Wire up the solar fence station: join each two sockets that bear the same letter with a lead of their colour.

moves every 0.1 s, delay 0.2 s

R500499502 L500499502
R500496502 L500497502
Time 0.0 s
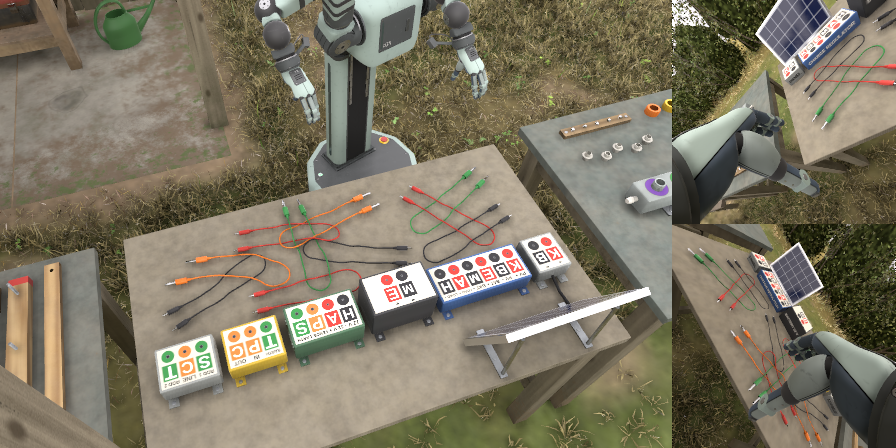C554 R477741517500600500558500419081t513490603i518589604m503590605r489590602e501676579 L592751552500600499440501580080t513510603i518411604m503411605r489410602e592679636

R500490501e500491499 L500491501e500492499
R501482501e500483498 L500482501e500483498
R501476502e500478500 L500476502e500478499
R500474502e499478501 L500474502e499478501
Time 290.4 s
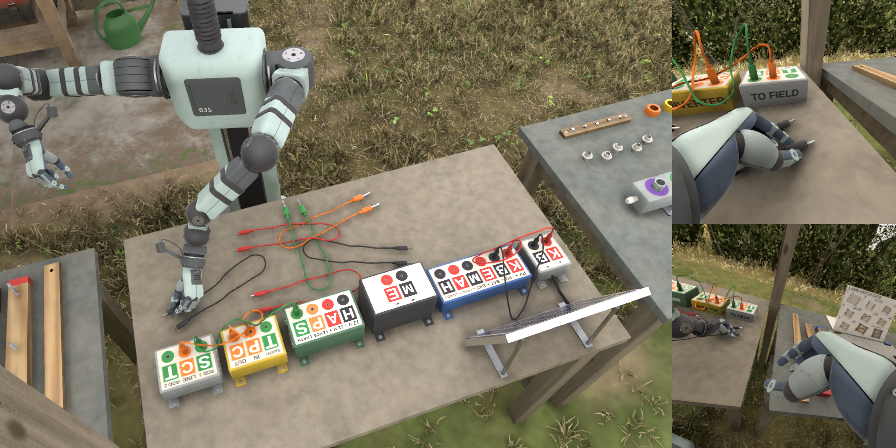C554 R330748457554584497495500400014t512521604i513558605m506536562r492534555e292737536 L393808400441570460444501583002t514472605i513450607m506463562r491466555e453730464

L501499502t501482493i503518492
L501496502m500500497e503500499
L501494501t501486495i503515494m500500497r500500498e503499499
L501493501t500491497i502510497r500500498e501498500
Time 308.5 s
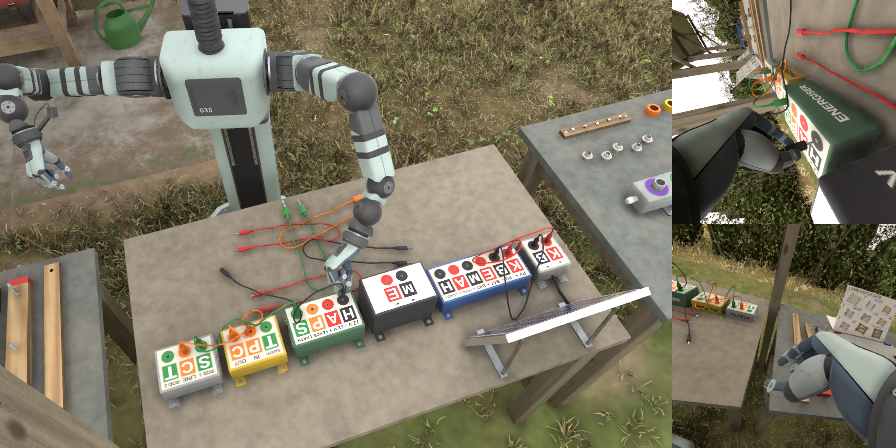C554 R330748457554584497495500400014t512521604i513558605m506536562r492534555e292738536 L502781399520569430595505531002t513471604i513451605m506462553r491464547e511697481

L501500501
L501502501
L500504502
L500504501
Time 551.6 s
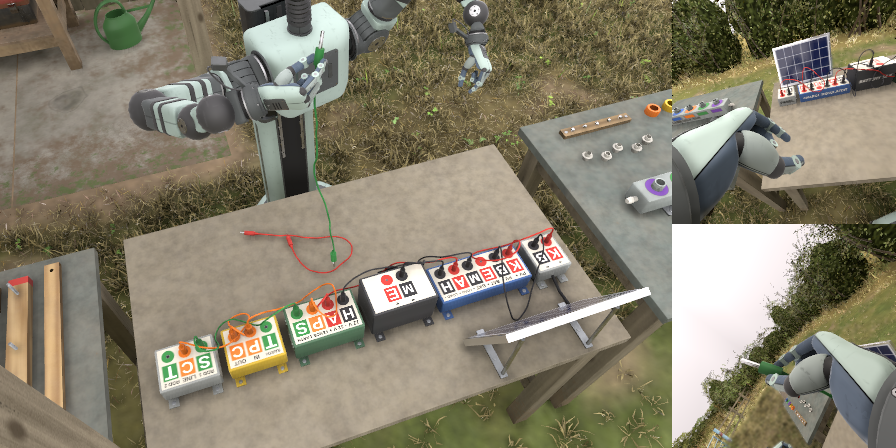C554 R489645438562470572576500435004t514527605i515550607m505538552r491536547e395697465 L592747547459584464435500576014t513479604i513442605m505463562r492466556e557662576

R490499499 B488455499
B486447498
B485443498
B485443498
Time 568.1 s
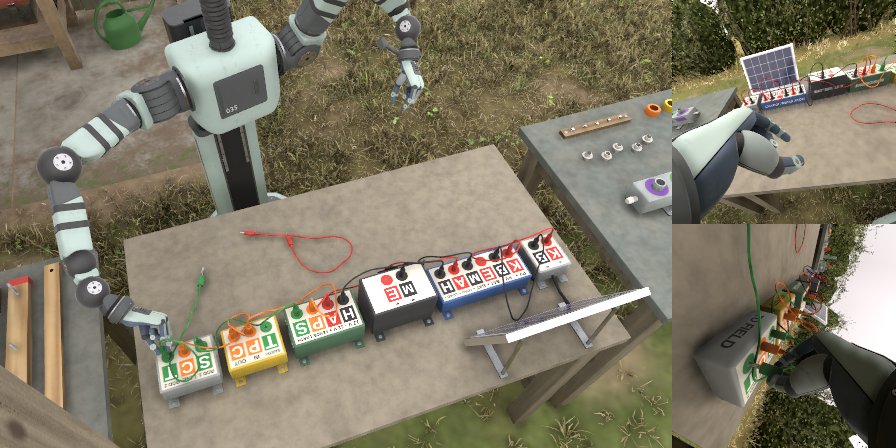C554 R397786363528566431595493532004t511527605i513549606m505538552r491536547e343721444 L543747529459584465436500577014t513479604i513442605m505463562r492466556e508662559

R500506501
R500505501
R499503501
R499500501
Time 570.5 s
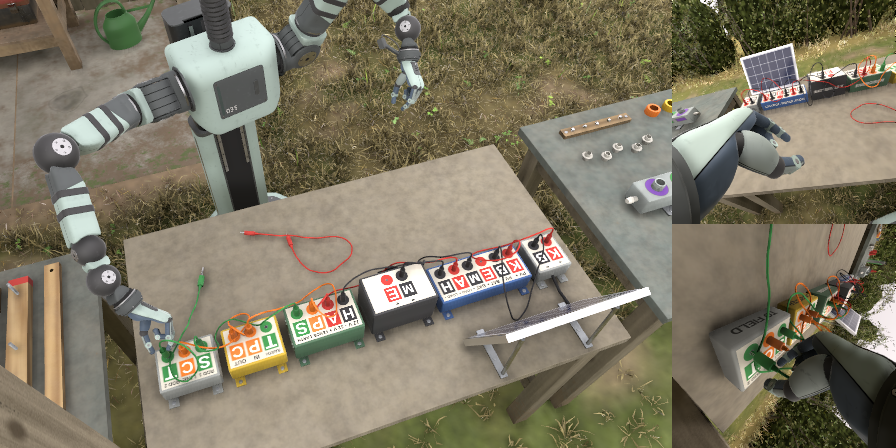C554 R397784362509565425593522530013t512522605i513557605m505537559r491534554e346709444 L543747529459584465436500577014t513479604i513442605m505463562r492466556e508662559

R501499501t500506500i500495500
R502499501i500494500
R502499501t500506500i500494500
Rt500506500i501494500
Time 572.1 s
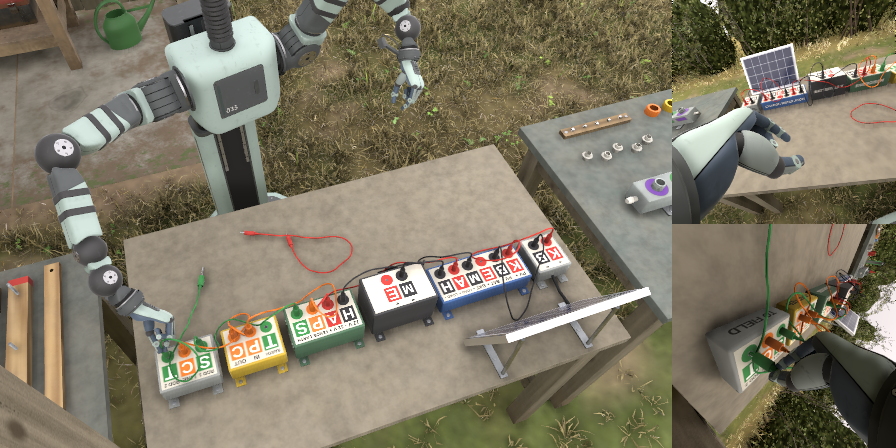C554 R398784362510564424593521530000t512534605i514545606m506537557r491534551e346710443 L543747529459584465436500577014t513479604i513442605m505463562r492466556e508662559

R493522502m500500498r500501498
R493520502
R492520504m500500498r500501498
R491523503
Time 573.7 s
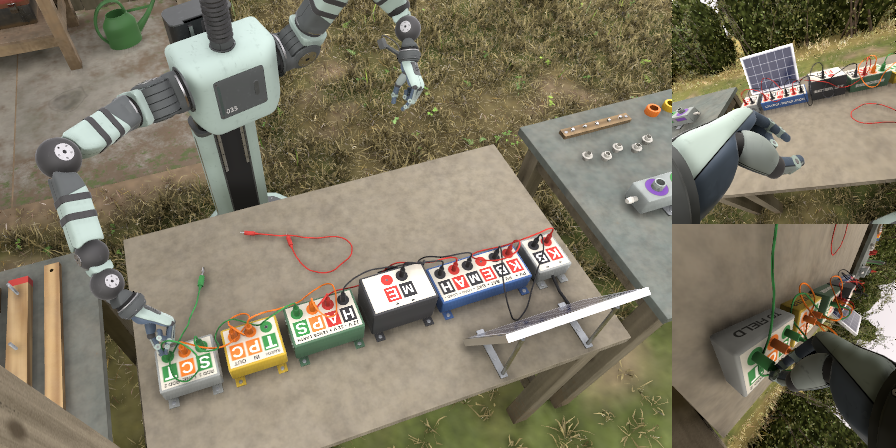C554 R398787362509565425593521530000t513534605i514544606m506537553r491535547e346711443 L543747529459584465436500577014t513479604i513442605m505463562r492466556e508662559

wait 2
Rm500501500r500501499
Rt501513494i502487494m500500501r500500501
Rt500500498i500500498m500500505r500499504
Rt500489500i499511500r500498506
Rt500486500i499513500m500500508r500499505
Rt500487501i499513500r500499505
R501499501t500494500i500507500m500499503
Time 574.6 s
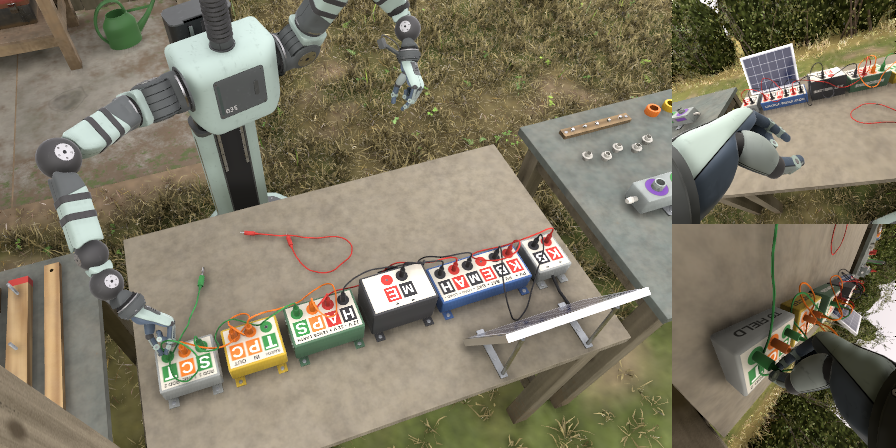C554 R398787362509565425593522530001t513529604i513550605m506537558r491534552e346711443 L543747529459584465436500577014t513479604i513442605m505463562r492466556e508662559

Ri500502500m500500501
hold
Ri500499500
R499498502
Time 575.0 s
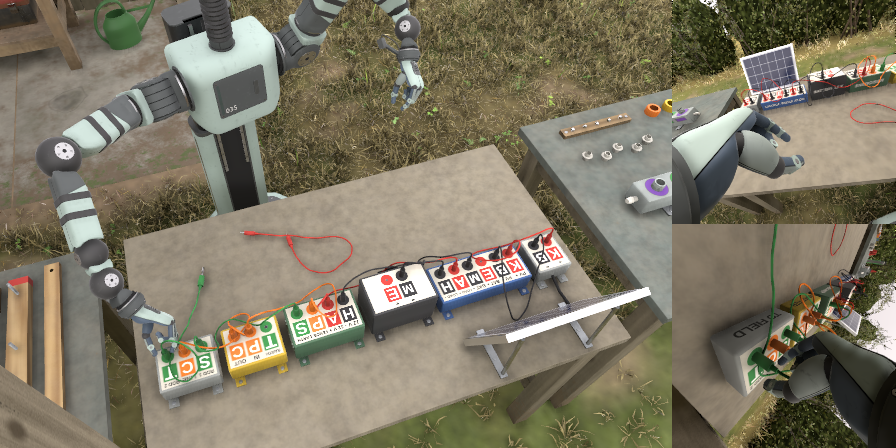C554 R398787362509565425593522530014t513521604i513559605m506537562r491534555e346711443 L543747529459584465436500577014t513479604i513442605m505463562r492466556e508662559

R498493508
R497486515
R498480522503501501500
R499478525508503502500
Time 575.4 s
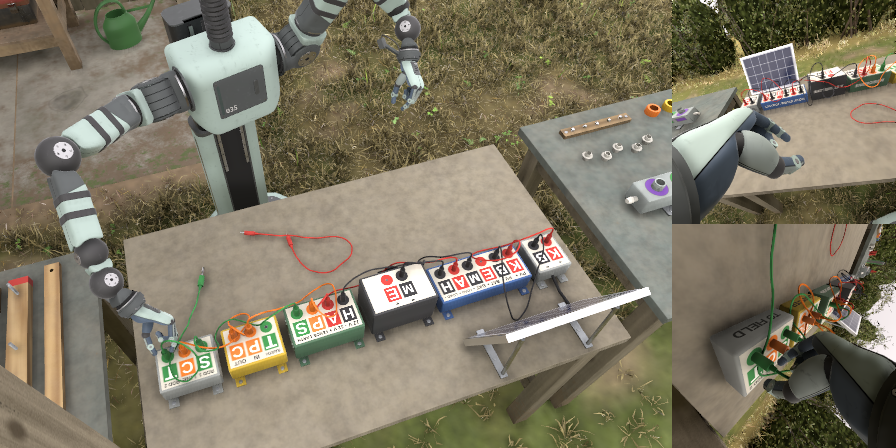C554 R397785364510565425593522530014t513520604i513558605m506537562r491534556e343709445 L543747529459584465436500577014t513479604i513442605m505463562r492466556e508662559

R501481523513505503500
R503486520516507503500
R503490518517508503500
R503491518518507503500
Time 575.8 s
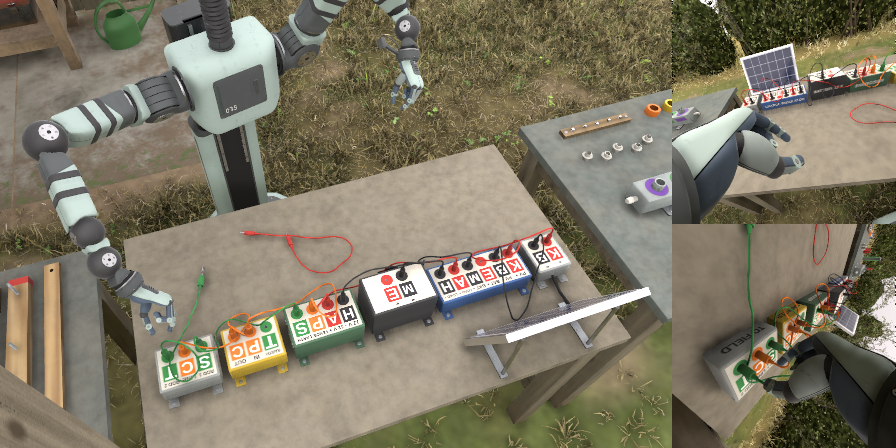C554 R397777374504575434594520528014t513520604i513558605m506537562r491534556e341702449 L542747529459584465436500577014t513479604i513442605m505463562r492466556e508662559

R504493519518506502500
R504494520518507502500
R504497520518507502500
R504499520518506502500
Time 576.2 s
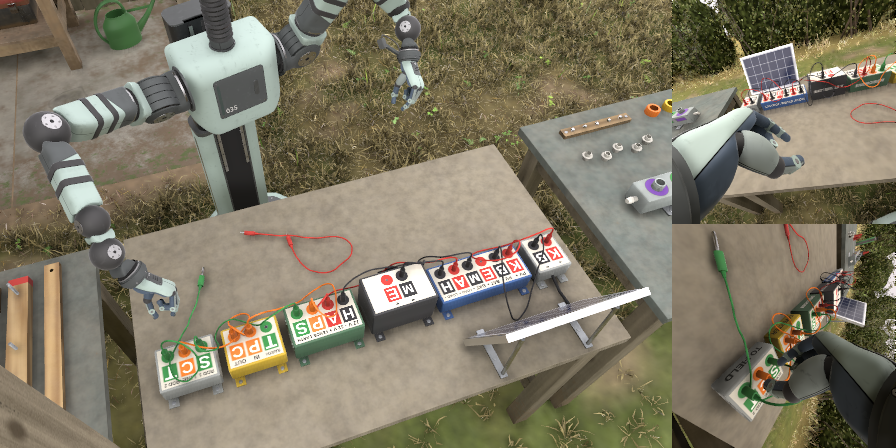C554 R399775382496590456596516523014t513520604i513558605m506537562r491534556e345697449 L543747529459584465436500577014t513479604i513442605m505463562r492466556e508662559

R505502519518506502500
R505503519519506501500
R505505518519506500500
R504506518518506500500
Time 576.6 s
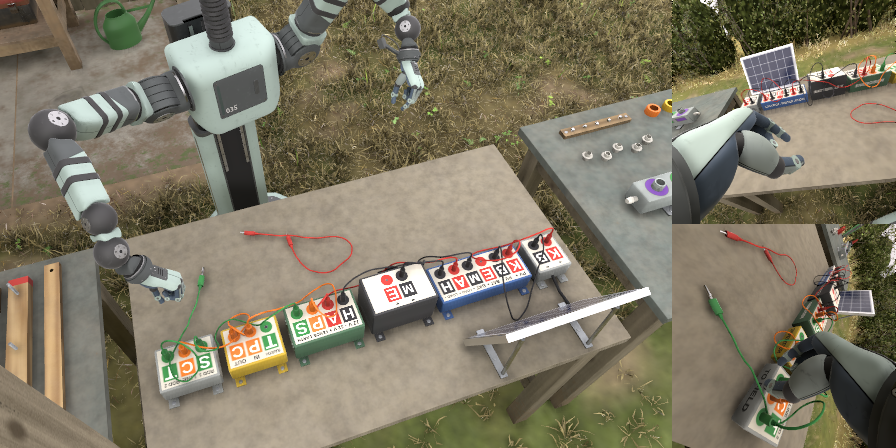C554 R401775391490598483598513518014t513520604i513558605m506537562r491534556e350696447 L543747529459584465436500577014t513479604i513442605m505463562r492466556e508662559

R504509518518505501500
R505510517518505500500
R504512516519505500500
R504514515519505499500
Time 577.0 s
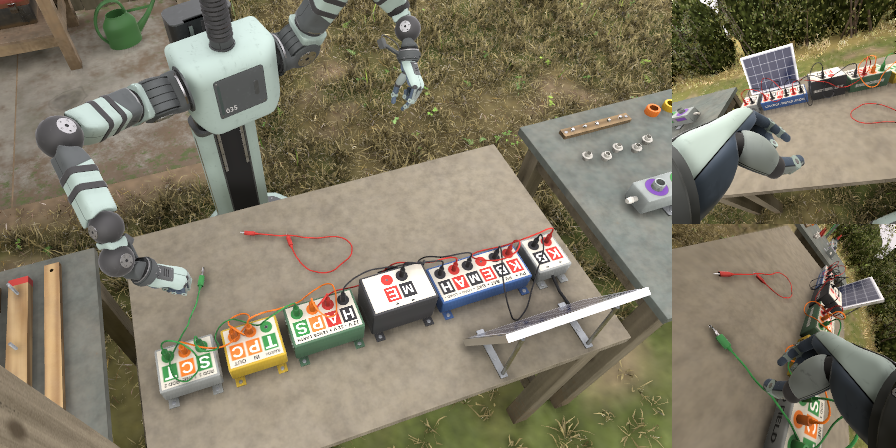C554 R403778399489599511599509513014t513520604i513558605m506537562r491534556e354699443 L543747529459584465436500577014t513479604i513442605m505463562r492466556e508662559

R503516513518505499500
R502517513518505499500
R503517512518504499500
R503519511519504498500
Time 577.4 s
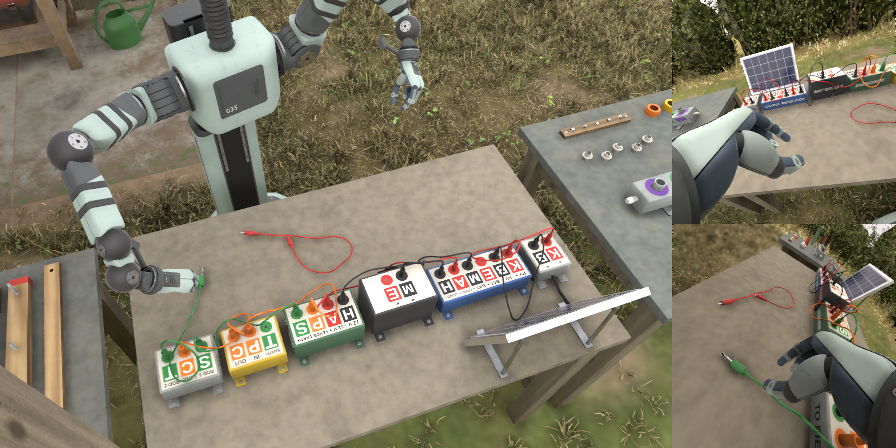C554 R405785406492592539600505507014t513520604i513558605m506537562r491534556e358707439 L543747529459584465436500577014t513479604i513442605m505463562r492466556e508662559

R502520509519505498500
R501521508518504498500
R501523508513503498500
R500525508507502499500
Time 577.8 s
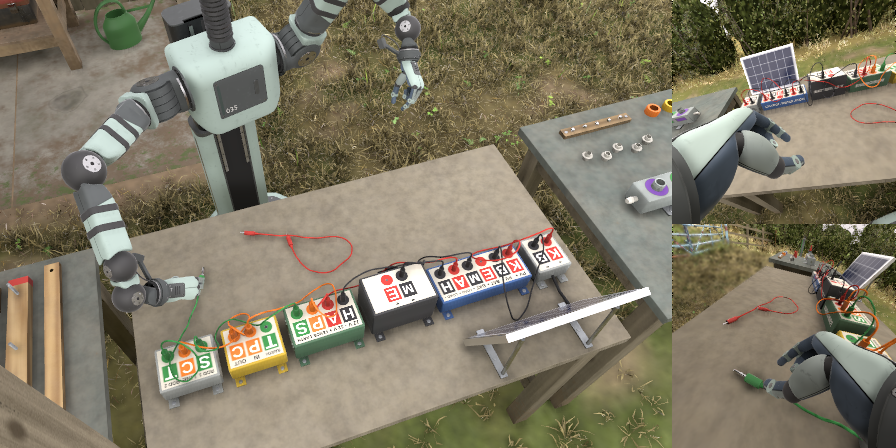C554 R406793410498578563600502501014t513520604i513558605m506537562r491534556e363720435 L543747529459584465436500577014t513479604i513442605m505463562r492466556e508662559

R500517506503501499500
hold
hold
hold
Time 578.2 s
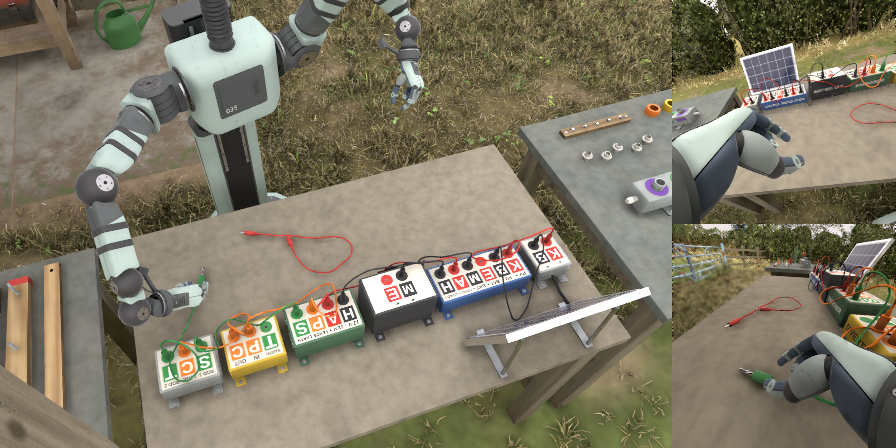C554 R406801413501570571600500500014t513520604i513558605m506537562r491534556e364728435 L543747529459584465436500577014t513479604i513442605m505463562r492466556e508662559

R500504504500499500500t500498500i500502500
R500509508t500497500i500503500
R500510509500498500500
R500508508
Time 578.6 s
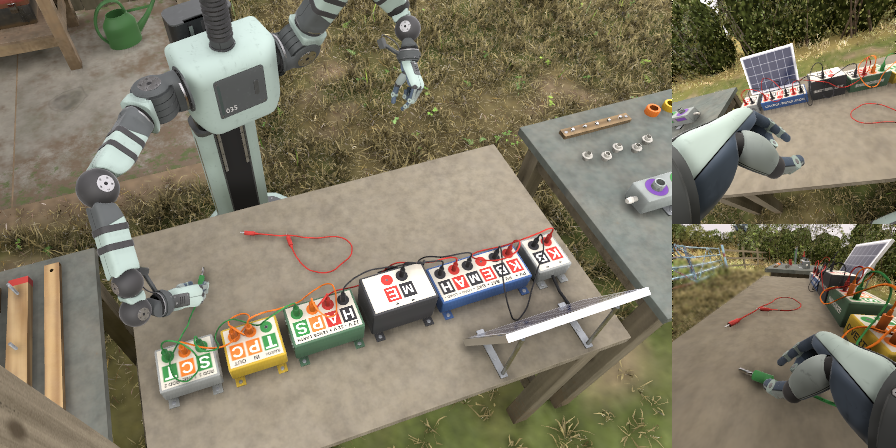C554 R407802414500570571600500500016t513520604i513559605m506537562r491534556e364728435 L543747529459584465436500577014t513479604i513442605m505463562r492466556e508662559

R500508506
R500508505499499500500
R500507504
R500505503500500500500
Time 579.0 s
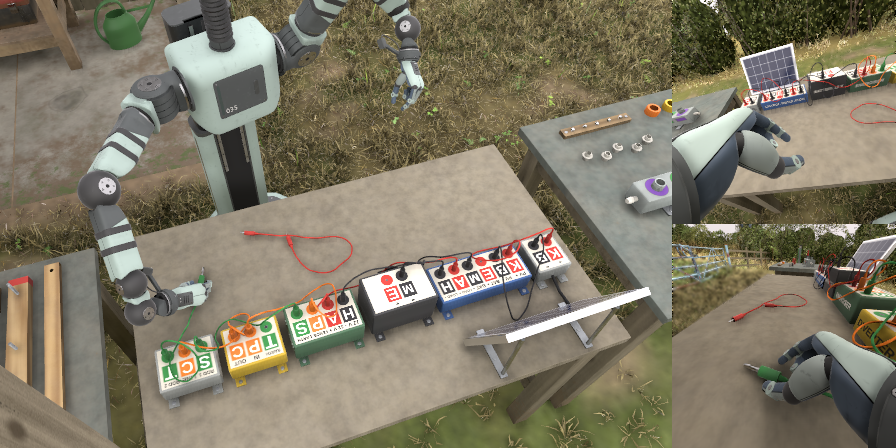C554 R407806416499571571600500502019t513518604i513561605m506537562r491534556e364730435 L543747529459584465436500577014t513479604i513442605m505463562r492466556e508662559

R500503502
Rt499500500
hold
Ri499500500
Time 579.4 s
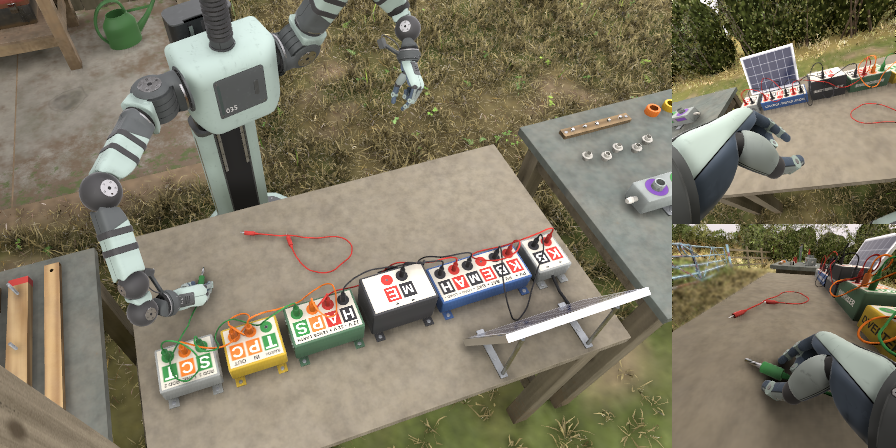C554 R407808417499571571600500502019t514517604i513561605m506537562r491534556e364731435 L543747529459584465436500577014t513479604i513442605m505463562r492466556e508662559

R499501501t498501500i499499500
R498501501500501500500t499504500i500496500
R497501500500503500500
Rt499504500i500495500
Rt498504500i499495500
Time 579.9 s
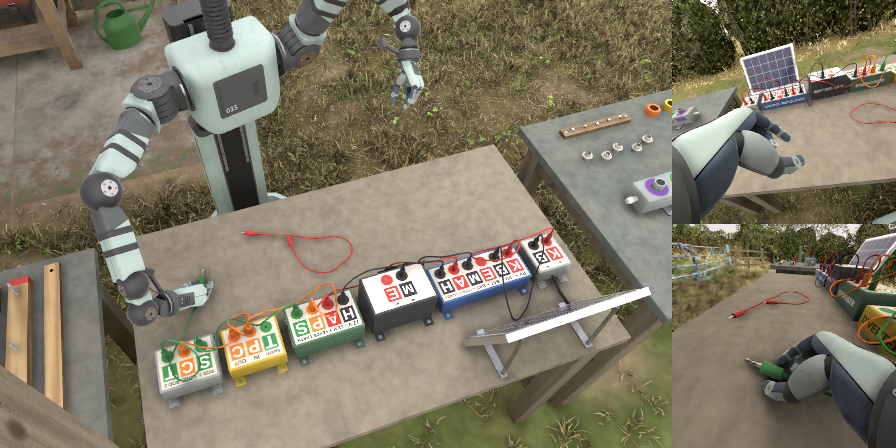C554 R407808417499571571600499502017t514519604i513560605m506537562r491534556e364731435 L543747529459584465436500577014t513479604i513442605m505463562r492466556e508662559

Rt498504500i499495500
Rt499504500i500494500
Rt499504500i500493499
Rt499504500i500492499
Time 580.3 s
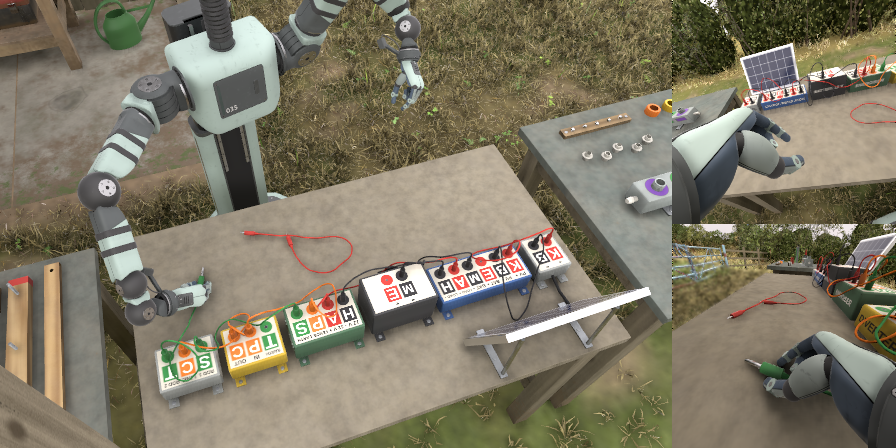C554 R407808417500571571600499500012t514523604i513557606m506537562r491534556e363731435 L543747529459584465436500577014t513479604i513442605m505463562r492466556e508662559

Rt499504500i500493500
Rt499505500i501494500
Rt499506498i501494498
R498501501t500514496i502486495m500500498r500500498
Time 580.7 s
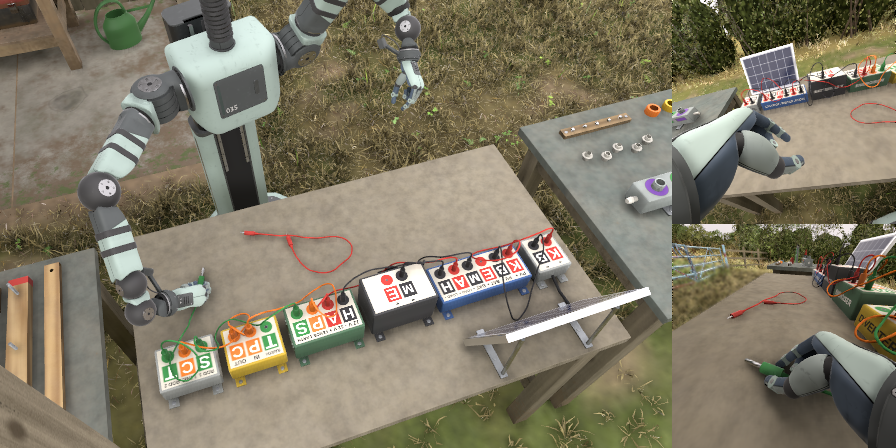C554 R407808417501571571600499500006t514525605i513551606m506537562r491534556e363731435 L543747529459584465436500577014t513479604i513442605m505463562r492466556e508662559

R498499501t500520493i503480492m500500497
R499496501t500520493r500500497
R499494501t501517494i502483493m500500497
R500493501t501512497i497489496m500500497r500500498
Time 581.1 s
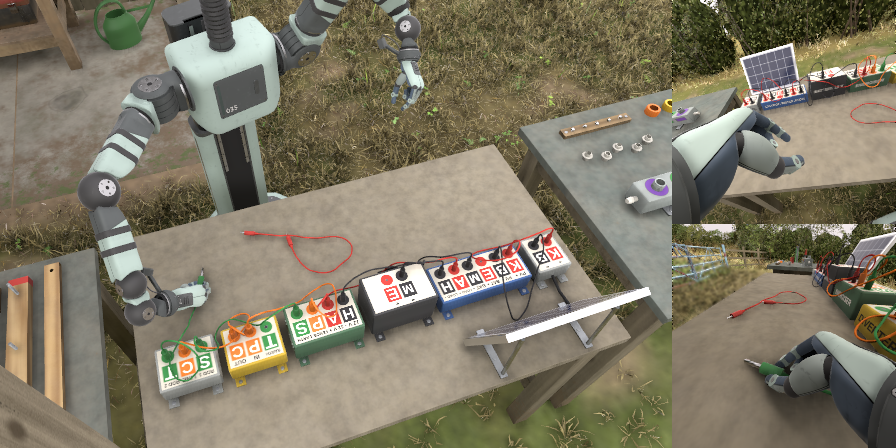C554 R406808417500571571600500500004t513527605i516549606m506537560r491534554e363731435 L543747529459584465436500577014t513479604i513442605m505463562r492466556e508662559

R500494502t503510498i497491497r500500498
R500497501m500500497r500500498
Rr500500498
Rt502511497i501489496m500500498r500501498
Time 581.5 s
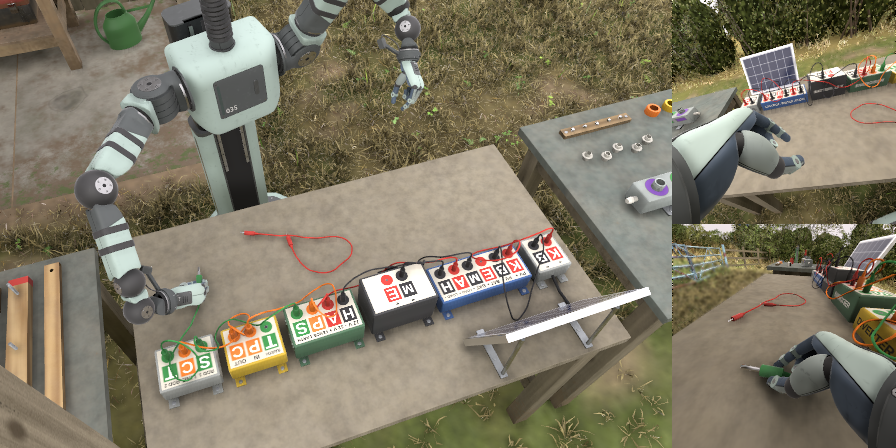C554 R406806417500571571600500500004t511527605i514550606m506537557r491534551e362729435 L543747529459584465436500577014t513479604i513442605m505463562r492466556e508662559

hold
Rm500501498r500501498
R500495501t502514496i501486495
R500489501i502485495r500501499
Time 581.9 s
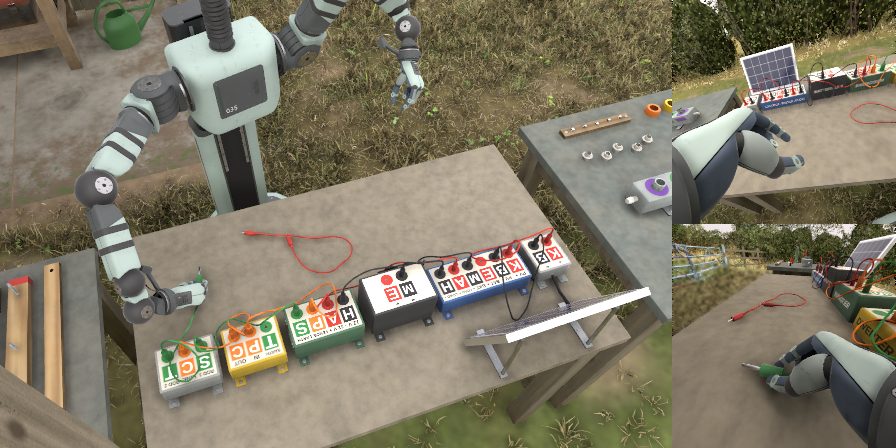C554 R406806417500571571600500500004t511527605i514550606m506537555r491535549e362729435 L543747529459584465436500577014t513479604i513442605m505463562r492466556e508662559

R501482501498500500500t502515495r500501499
R502477500495500500500
R504473499490499499500
R507470498485499499500e485474507
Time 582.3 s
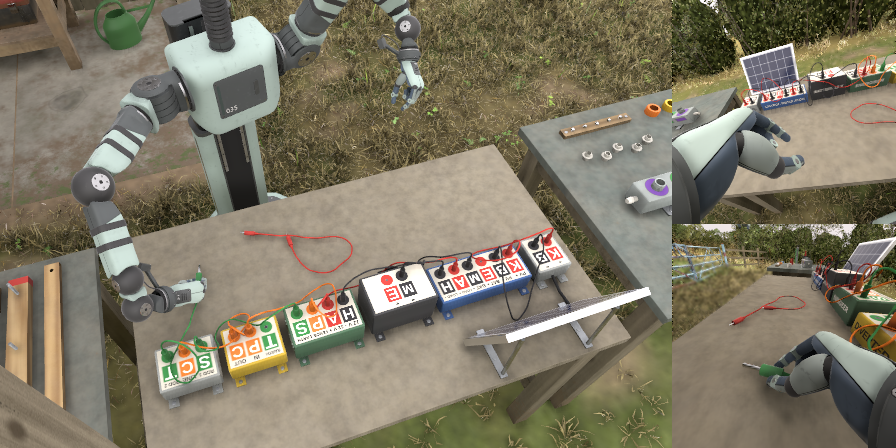C554 R407801416500572569600500500004t511527605i514550606m506538553r491536547e360723436 L543747529459584465436500577014t513479604i513442605m505463562r492466556e508662559

R510468497483498498500
R512469496482498498500t504517495i502482493m500500499
R515472494481499498500t503514496i501484494
R517474493481499498500
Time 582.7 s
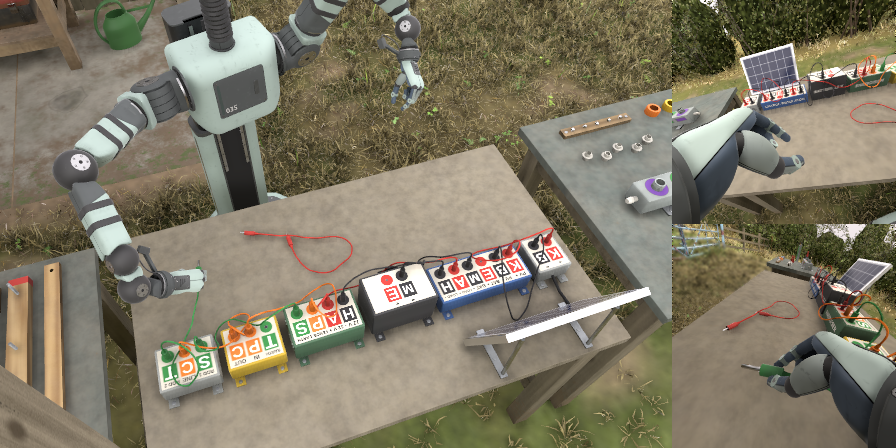C554 R410788415501585552600498502004t511527605i515550606m506538553r491536547e353712440 L543747529459584465436500577014t513479604i513442605m505463562r492466556e509662559

R520477492481498498500
R521479491481499498500i503485495
R523481490481499498500
R523484489481499497500
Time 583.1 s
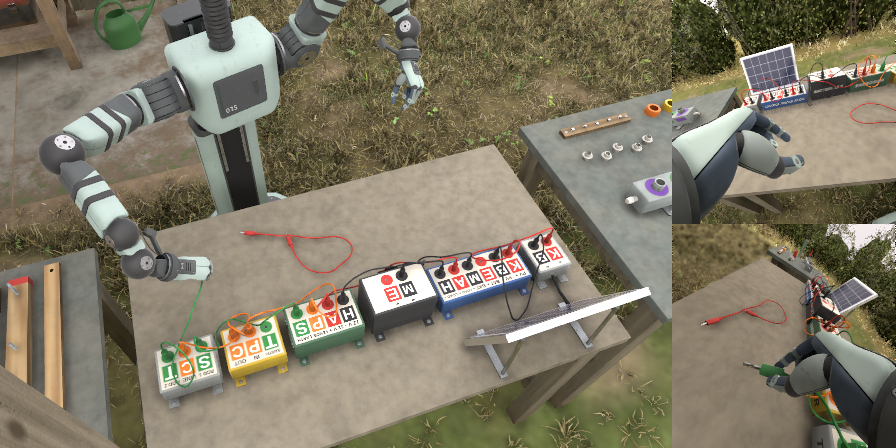C554 R418779410503597526600496505004t511527605i513550606m506538552r491536547e350705443 L543747529459584465436500577014t513479604i513442605m505463562r492466556e509662559

R524487488481499497500
R525489488482499497500
R526492487482499497500
R526495487481499497500
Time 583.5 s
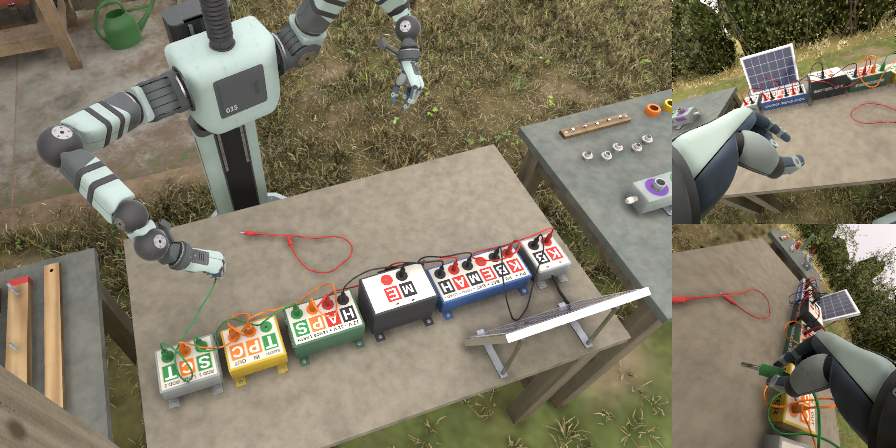C554 R429772404506600498600494508004t511527605i515550607m506538552r491536547e352702443 L543747529459584465436500577014t513479604i513442605m505463562r492466556e509662559

R525497486481500496500
R525500486481500496500
R524503485481500496500t502516495i501484494
R524506484481499496500t502515495i501485494
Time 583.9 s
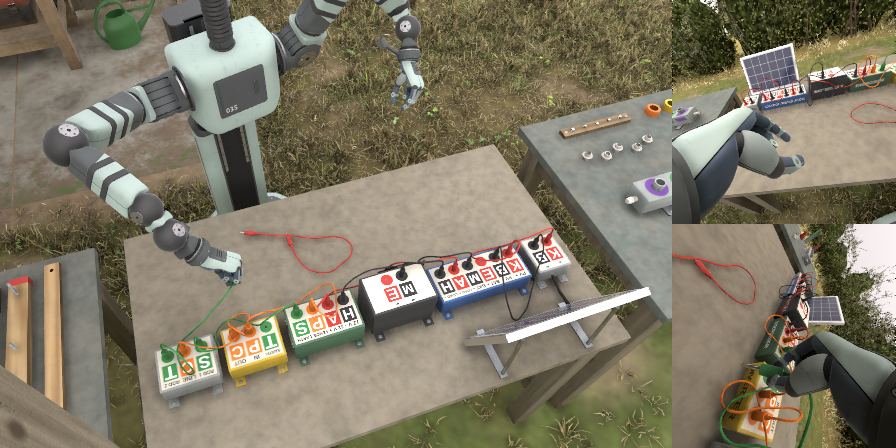C554 R440770396510595471599492510004t512527605i515550607m506538552r491536547e357701441 L543747529459584465436500577014t513479604i513442605m505463562r492466556e509662559

R522509484482499496500t503516495i502484494e515513491
R520513484482500496500t502519493i503481492
R516516484485500496500t502517495i502484494
R512519484490500498500t502516495
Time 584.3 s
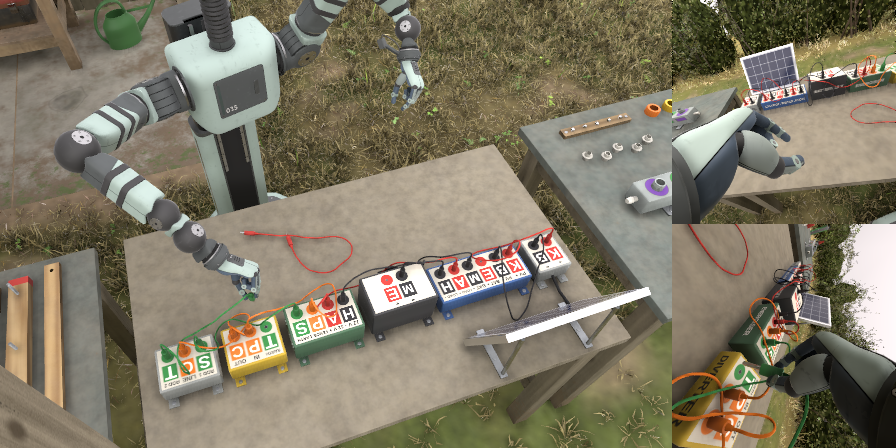C554 R450773388515583446599491513004t512527605i515549606m506538552r491536547e364705438 L543747529459584465436500577014t513479604i513442605m505463562r492466556e508662559

R507516488495500499500t505514496i496486494
R502507495
R500501500t503515496
Rt502515495
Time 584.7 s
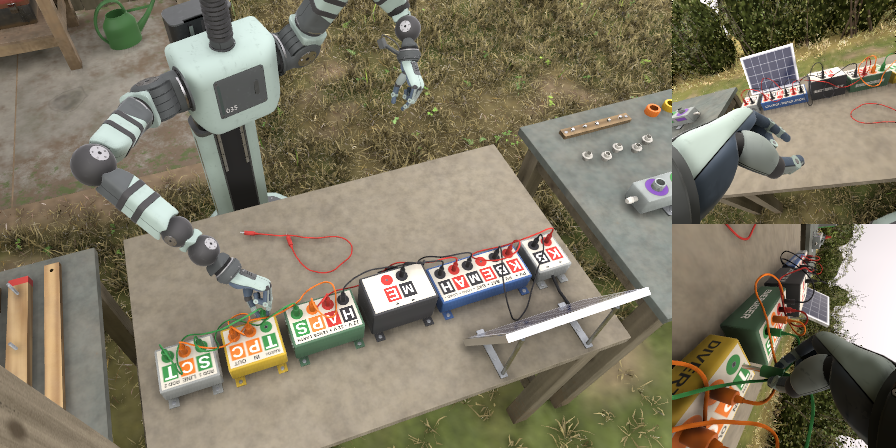C554 R455780381517575436598490514004t511527605i513549606m506538552r491536547e369710435 L543747529459584465436500577014t513479604i513442605m505463562r492466556e508662559

hold
hold
hold
R499500500
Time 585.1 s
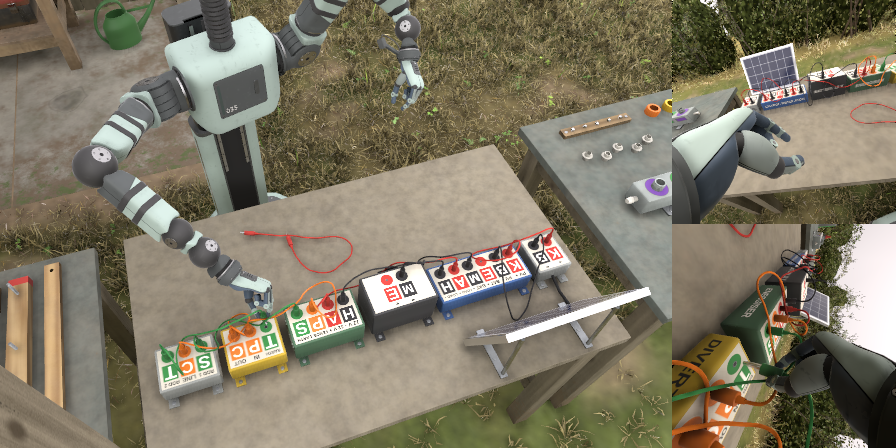C554 R455780381517575436598490514005t512526605i513549606m506538552r491536547e369710435 L543747529459584465436500577014t513479604i513442605m505463562r492466556e508662559

hold
hold
hold
R498502502497500504500
R498504503494500507500
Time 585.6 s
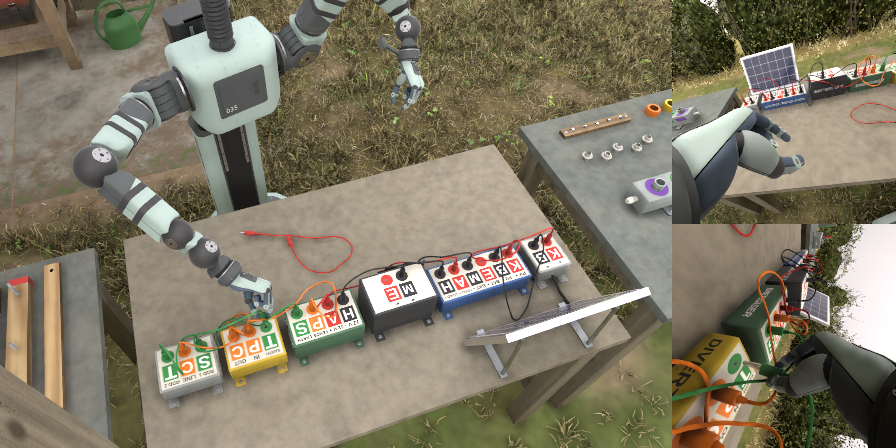C554 R455780381517575436598490514005t512526605i513549606m506538552r491536547e369710435 L543747529459584465436500577014t513479604i513442605m505463562r492466556e508662559

R499505502
R499505501
R499506501
R499506501
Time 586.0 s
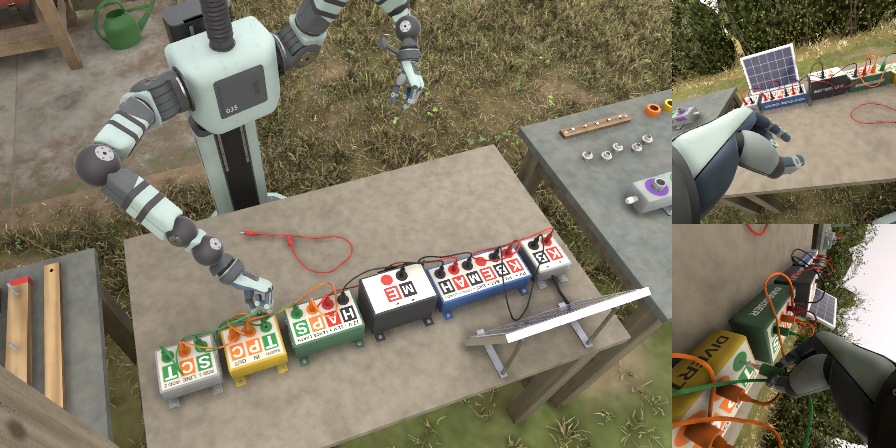C554 R454782382512572432599497515005t512526605i513549606m506538552r491536547e371709435 L543747529459584465436500577014t513479604i513442605m505463562r492466556e508662559

R499504501
hold
hold
hold
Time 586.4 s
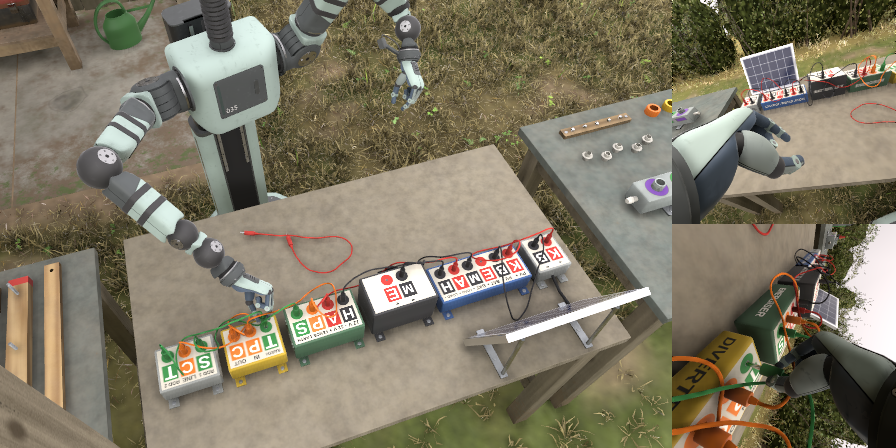C554 R454784382512572432599497515005t512526605i513549606m506538552r491536547e371710435 L543747529459584465436500577014t513479604i513442605m505463562r492466556e508662559

R500501500500500501500
R500503500501500501500
R500503501501500499500
R499502501501500497500
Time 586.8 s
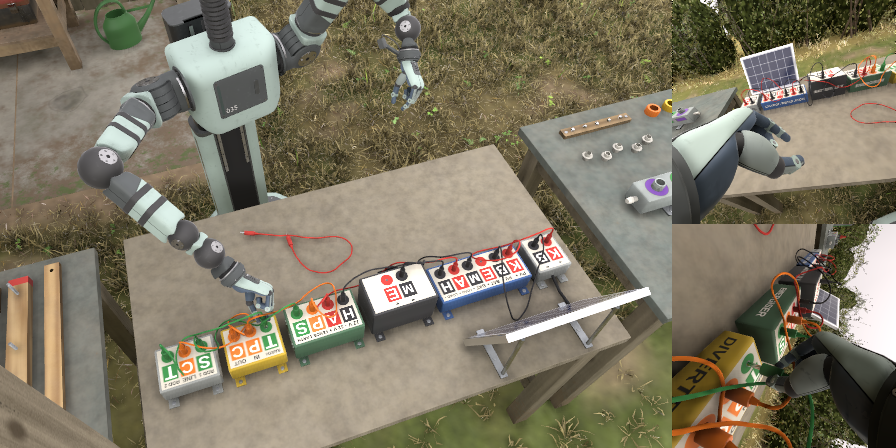C554 R455785381512573433599498515005t512526605i513549606m506538552r491536547e372710435 L543747529459584465436500577014t513479604i513442605m505463562r492466556e508662559

R498502501
R498502501500500498500
R498503501500500497500t502518494i503483493
R498503500501500497500t503521493i504480492
